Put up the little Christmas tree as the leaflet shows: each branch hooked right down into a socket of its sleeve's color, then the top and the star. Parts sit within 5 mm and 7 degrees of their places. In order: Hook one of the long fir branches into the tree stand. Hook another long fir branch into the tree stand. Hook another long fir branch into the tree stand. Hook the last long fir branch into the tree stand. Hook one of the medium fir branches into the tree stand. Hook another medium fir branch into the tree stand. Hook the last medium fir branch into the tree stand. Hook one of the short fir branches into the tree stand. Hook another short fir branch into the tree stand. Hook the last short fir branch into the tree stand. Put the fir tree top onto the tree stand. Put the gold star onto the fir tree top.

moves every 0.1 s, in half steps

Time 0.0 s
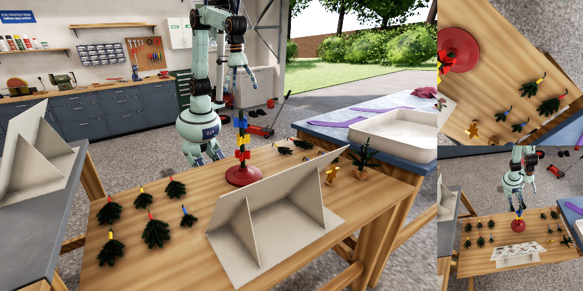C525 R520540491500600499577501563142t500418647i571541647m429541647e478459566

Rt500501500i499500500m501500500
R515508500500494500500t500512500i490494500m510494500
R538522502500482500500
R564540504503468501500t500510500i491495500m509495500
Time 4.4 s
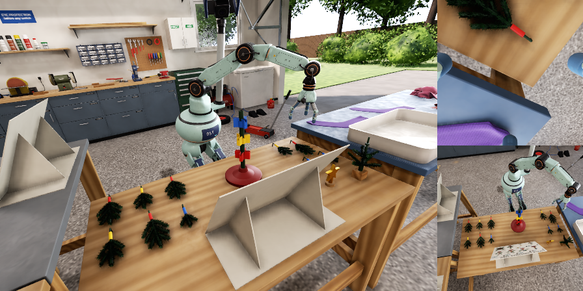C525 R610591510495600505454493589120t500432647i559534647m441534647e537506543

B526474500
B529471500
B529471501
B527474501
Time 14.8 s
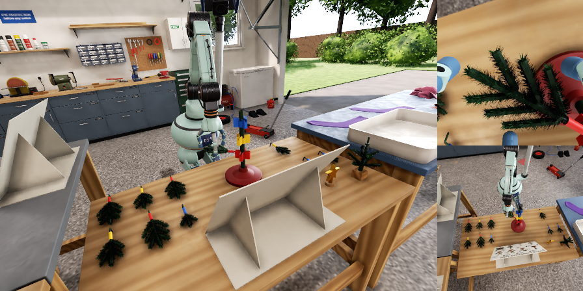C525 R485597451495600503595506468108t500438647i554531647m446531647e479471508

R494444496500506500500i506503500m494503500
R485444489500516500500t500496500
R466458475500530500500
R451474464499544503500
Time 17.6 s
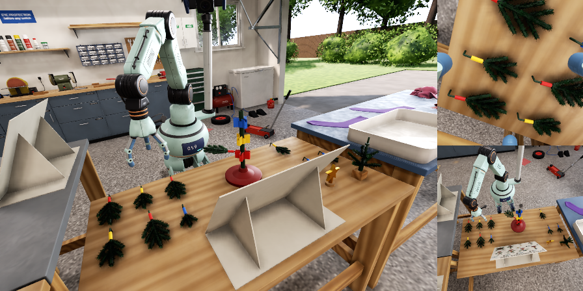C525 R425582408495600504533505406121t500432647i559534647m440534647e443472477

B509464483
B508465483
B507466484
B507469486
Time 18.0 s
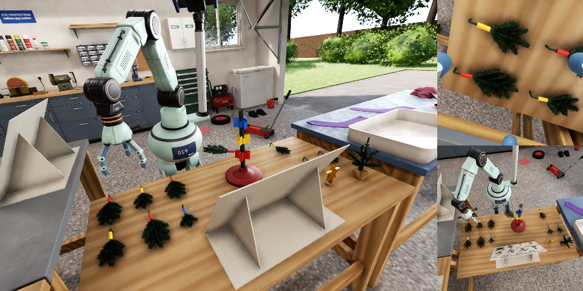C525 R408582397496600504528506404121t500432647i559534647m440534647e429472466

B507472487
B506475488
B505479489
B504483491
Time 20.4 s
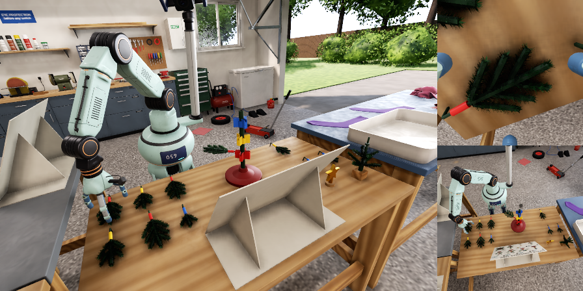C525 R387620387496600507445504416121t500432647i559534647m440534647e409491436

hold
R498502501
R493516499
R490532496
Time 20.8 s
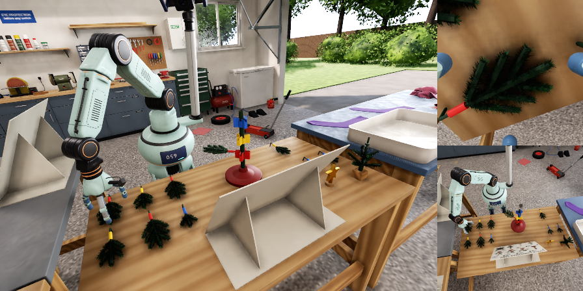C525 R386622387496600507446504416121t500432647i559534647m440534647e409492435

R492542497
R497540499
R500524500
hold
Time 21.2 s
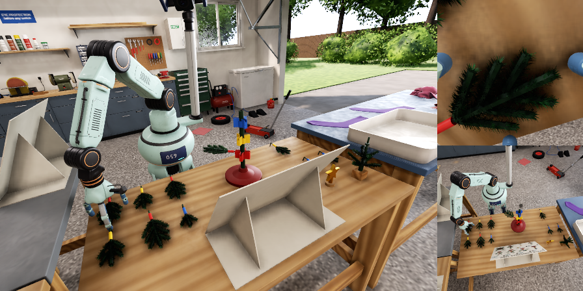C525 R385629386496600507446504416121t500432647i559534647m440534647e407497431

hold
hold
Rt500512500i491495500m510495500
hold
Ri491495499m510495499
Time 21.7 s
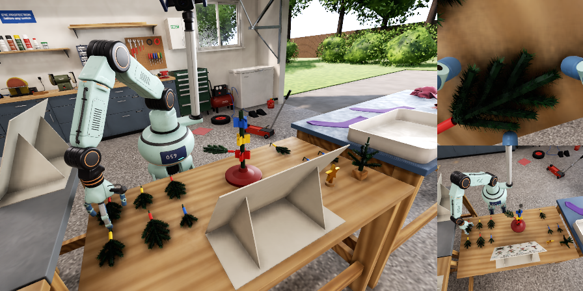C525 R385629386496600506446503416104t500441647i553530647m448530647e407497432

Rt500505499i497498499m503498499
Rt500495500i498499500m503498500
Rt500499500i493496501m507495501
Rt500502501i489494501m511493501
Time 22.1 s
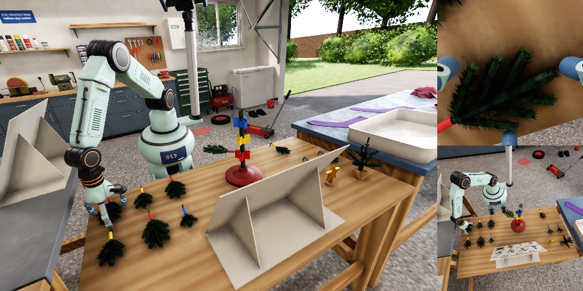C525 R385629386496600506446503416104t500439647i552529647m449528647e407497432

hold
Rt500510500i486493500m514494500
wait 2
R500474500t500508500
R503450503
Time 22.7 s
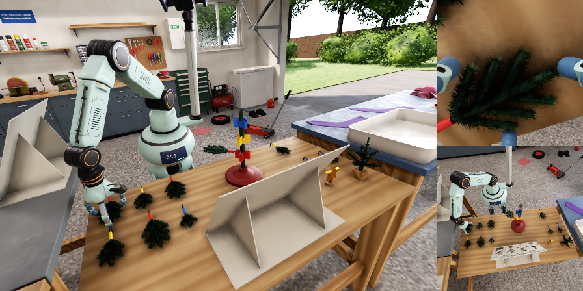C525 R385628386496600507446504416102t500440647i551529647m450528647e408495433

R519444514500492500500
R538448530501482497500
R563450548501472497500
R582452564503464497500
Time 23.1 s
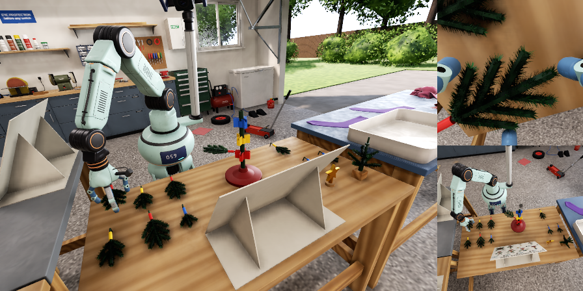C525 R391616391497600506454504411102t500440647i551529647m450528647e413484441

R591454571503460497500
R593456570502460495500
R594456572502458495500
R594458572503458497500
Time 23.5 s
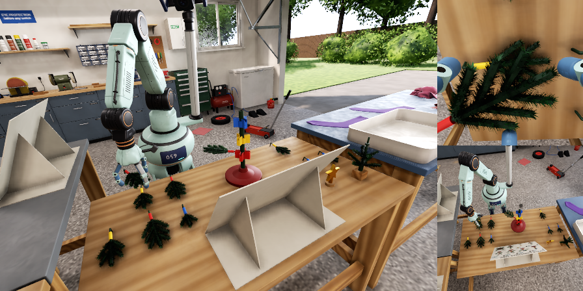C525 R414605408497600506486505401102t500440647i551529647m450528647e423472456

R594458572505458496500
R596458571504458494500
R596460571502458495500
R596462573502456495500
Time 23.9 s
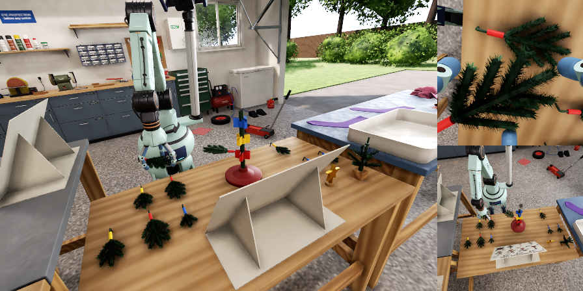C525 R434596425497600506518506402102t500440647i551529647m450528647e429464473

R598462573504456494500
R597464569504456494500
R598466571503456492500
R599468570503456492500
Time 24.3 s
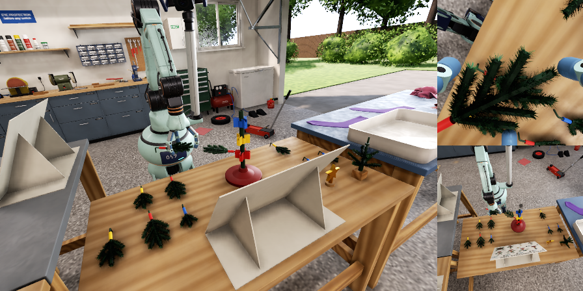C525 R456588441498600506550506414102t500440647i551529647m450528647e429459487

R599468570502456495500
R602470571502456495500
R606472570503456492500
R605474568503454492500
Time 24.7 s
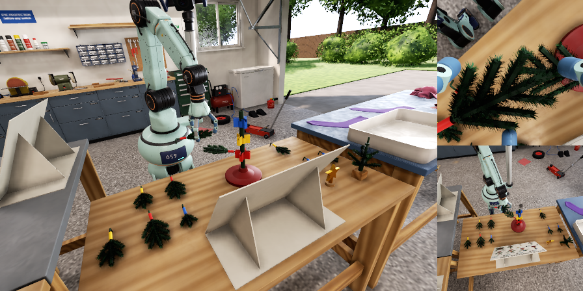C525 R477581456499600506576505435102t500440647i551529647m450528647e428458491

R607480567504454494500
R610486565504454494500
R613494562503450492500
R614502558501450493500
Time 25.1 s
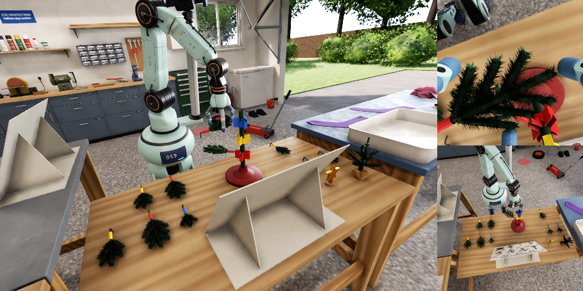C525 R501578471500600507594502466102t500440647i551529647m450528647e437460489

R616514552501450493500
R616526546501448493500
R606534528501450493500
R590538509501458493500
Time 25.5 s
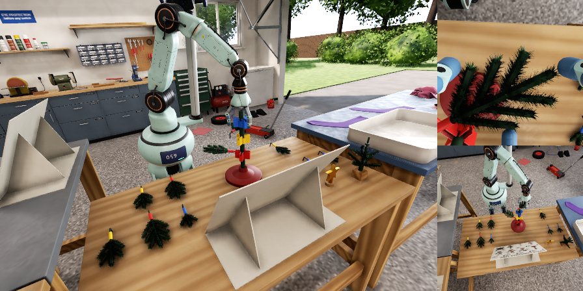C525 R525583481500600507600499504102t500440647i551529647m450528647e456467487

R553536483502472495500
R519530467500484496500
R505516474
R501506493499498498500
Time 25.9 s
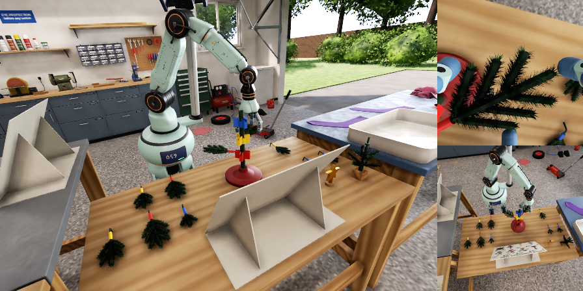C525 R531588477501600508598497518102t500440647i551529647m450528647e464472484

Ri486494499m514494499
R500500500
R501498497
R500500494
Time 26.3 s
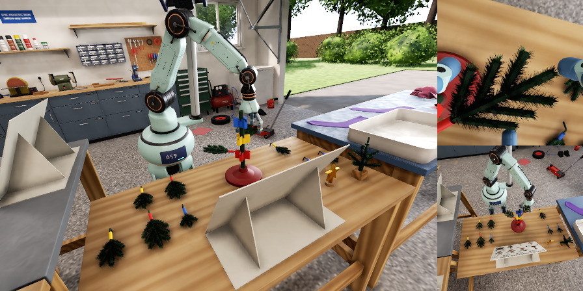C525 R532589477502600508598497518101t500440647i551529646m450528647e464472484

R499500487
R497504482
R494506481
R494508485
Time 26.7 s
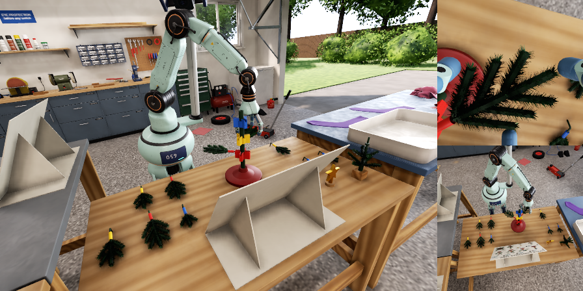C525 R531590473502600508598497518101t500440647i551529646m450528647e464472483

R496510491
R498510494
R499512498
R500512500
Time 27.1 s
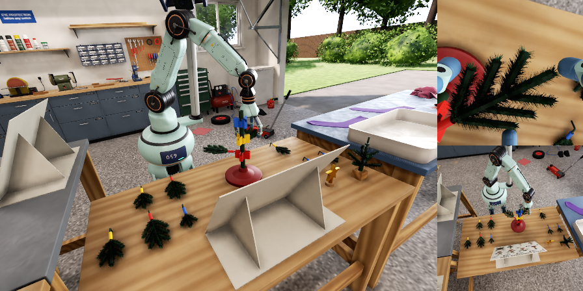C525 R530592472502600508598497518101t500440647i551529646m450528647e464473482

R500512500
hold
R500502500
hold
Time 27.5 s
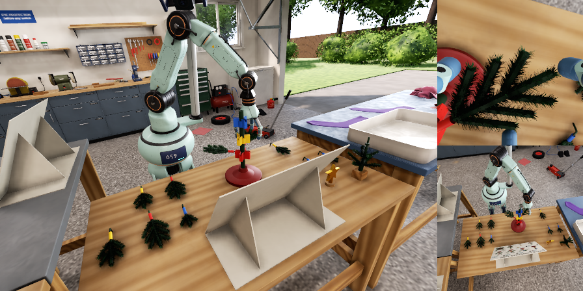C525 R530593472502600508598497518101t500440647i551529646m450528647e465473482

hold
R500510500
R500520500
R502526499497500503500
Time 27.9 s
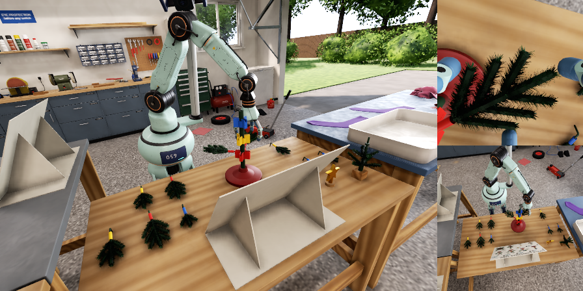C525 R530596472502600508598497518101t500440647i551529646m450528647e466474481

R501526502493500505500
R501516502
R501504502498500501500
R500500500
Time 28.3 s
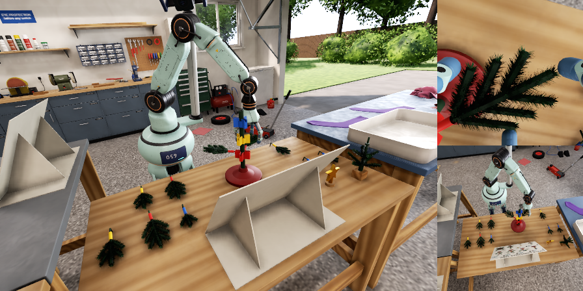C525 R531599472500600505598500518101t500440647i551529646m450528646e469476482

hold
hold
R500502500t500505500i491496500m508497500
Rt500501500i499499500m501499500
Rt500498500i502501500m499501500
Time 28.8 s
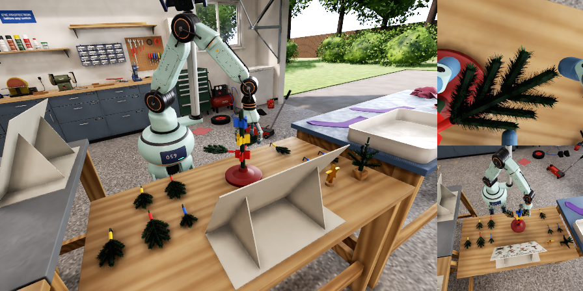C525 R531599472500600505598500518103t500439647i552529646m449528646e469476481

R500496500t500496500i503502500m497502500
R500474500t500492500i506504500m493505500
R498450501t500492500i507505500m491506500
R486444503500508500500t500495500m494504500
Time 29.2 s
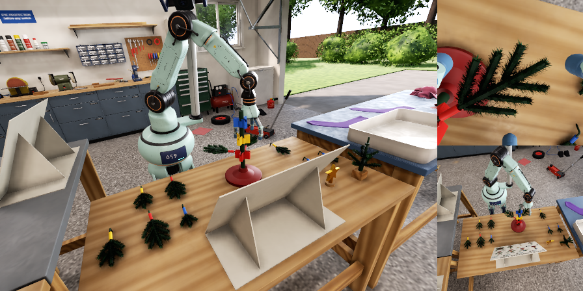C525 R530594472500600505598499518117t500432647i557532647m443532647e466474482

R468452506501520502500t500499500
R441464513500538504500i501500500
R417474518500554504500
R406482512500562504500
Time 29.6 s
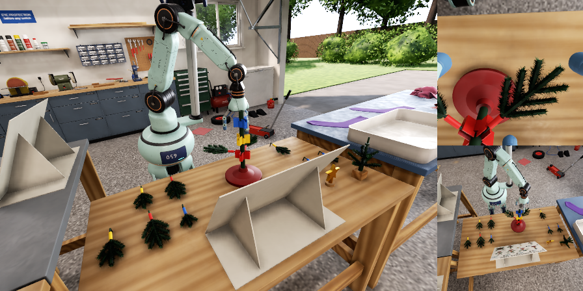C525 R516585475500600504599501485121t500431647i560534647m441534647e454466485

R404486498500564506500
R410490480500564506500
R414494463500564506500
R415496450500566506500
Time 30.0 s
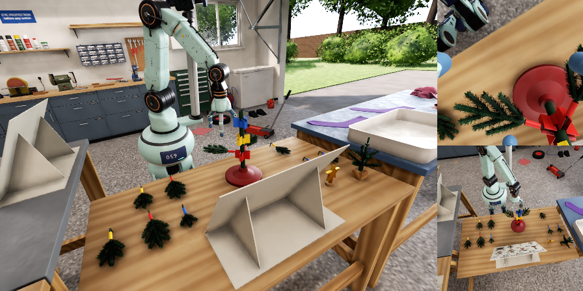C525 R498583470499600505584504445121t500431647i560534647m441534647e439461488

R418498440500566504500
R419502433498564505500
R420508431499564507500
R423512427499564507500
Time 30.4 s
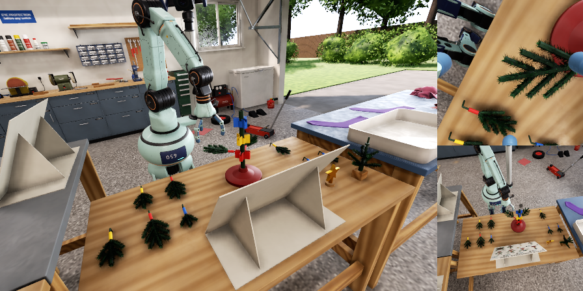C525 R480583456499600506547506412121t500431647i560534647m441534647e431459489

R424516423499564507500
R424522419499564507500
R425528416497564508500
R428536417497564508500
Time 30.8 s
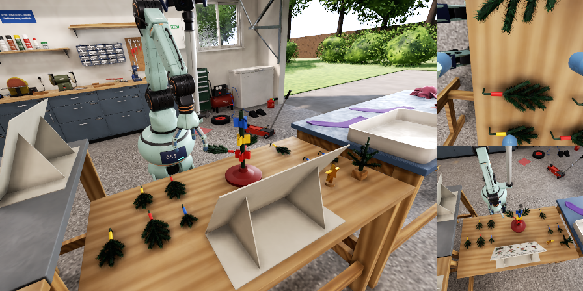C525 R464588439498600507499507400121t500431647i560534647m441534647e432461483

R428544417497562508500
R430556418496560506500
R437570424496556506500
R450588440498544505500
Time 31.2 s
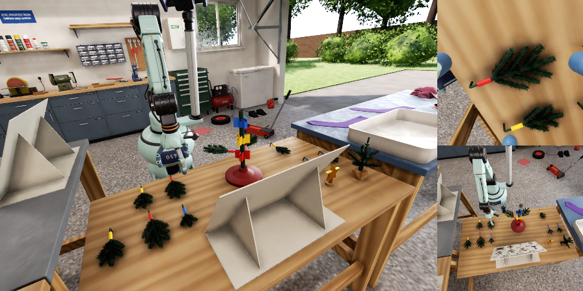C525 R447602420497600507451505413121t500431647i560534647m441534647e435467467

R466600458497530503500
R482586477497516503500
R492566490
R499536496
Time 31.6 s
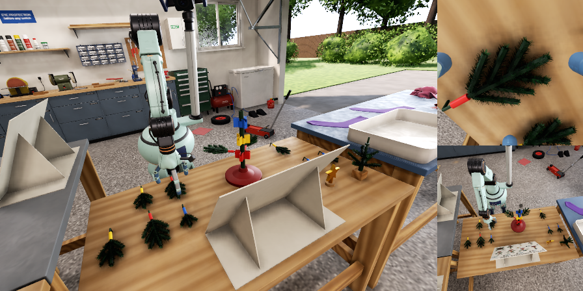C525 R444619416496600507442504419121t500431647i560534647m441534647e437478451

hold
hold
hold
R499518498500502500500
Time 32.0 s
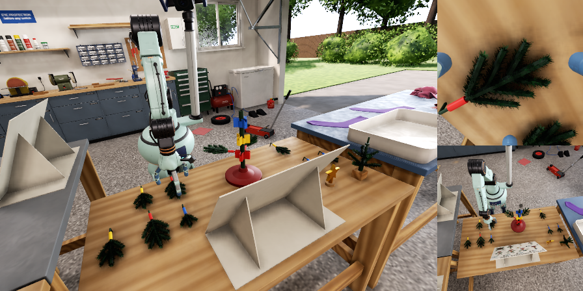C525 R444620416496600506442503419121t500431647i560534647m441534647e438479450

R499536498
R500542500
R500538500
R500524500
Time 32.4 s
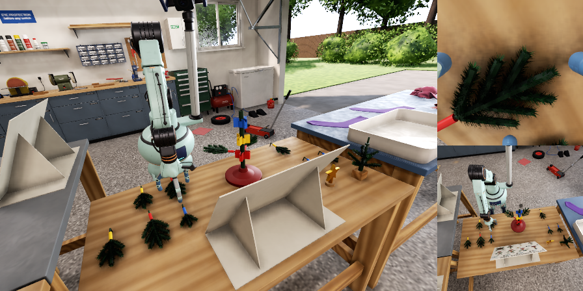C525 R444628415496600507441503419121t500431647i560534647m441534647e439485444

hold
hold
hold
Rt500512499i489494500m511494500
hold
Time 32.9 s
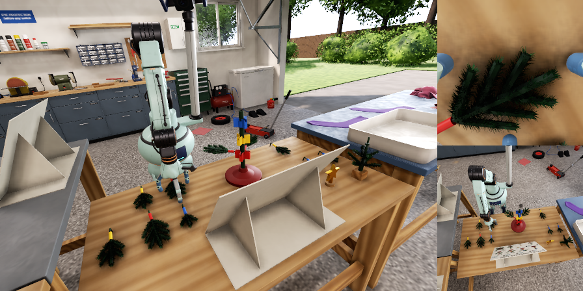C525 R444629415497600507441503419111t500437647i555531647m445531647e439485443

Ri489495500
Rt500503500i499500500m501500500
Rt500497501i495498501m505497501
Rt500500501i491494500m510494500
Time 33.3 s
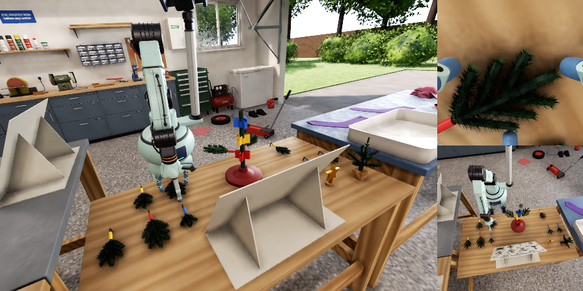C525 R444629415497600507441503419104t500439647i552530647m448529647e439485443

Rt500503501i488493500m513493500
Ri488494500
Rt500506500i488496500m511496500
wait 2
R500474500
